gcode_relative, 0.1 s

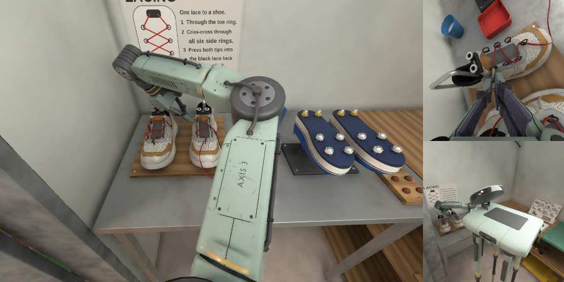R 801 -107 138, 6 -56 -83, -70 57 -44, 5. Base. Head -17 41. Camera 237 -24 516, 72 -22 -66, -29 -96 0

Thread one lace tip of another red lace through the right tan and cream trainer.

G91 G1 X-5.2 Y2.3 Z1.1 A4.5 B2.1 C7.4 S0.0
